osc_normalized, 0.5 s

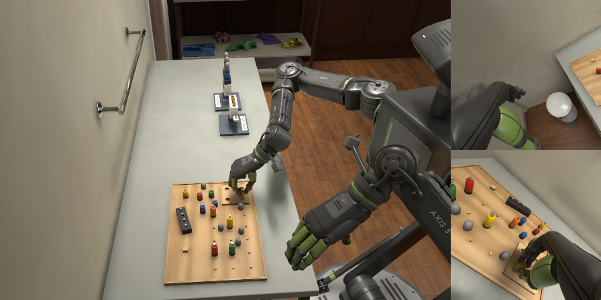R 450 -249 52, 0 -1 -100, 98 -19 0, 6, tips 15 36 124, 24 57 125, 6 57 125, -9 40 59, -21 39 54. L 456 224 336, 0 0 -100, -100 0 0, 96, tips 15 12 123, 21 -106 124, 4 -106 125, -13 -107 122, -28 -104 102. Base. Camera 758 646 949, -21 -76 -61, -96 28 -1

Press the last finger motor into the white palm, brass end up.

[-0.003, -0.003, -0.001, 0.000, 0.000, 0.000, 1.00, 0.000, 0.009, -0.001, 0.000, -0.009, -0.003, 0.001, -0.007, -0.001, -0.006, 0.010, -0.011, -0.004, 0.011, -0.012, 0.000, 0.000, 0.000, 0.000, 0.000, 0.000, -1.00, 0.000, 0.000, 0.000, 0.000, 0.000, 0.000, 0.000, 0.000, 0.000, 0.000, 0.000, 0.000, 0.000, 0.000, 0.000, 0.000, 0.000, 0.000]
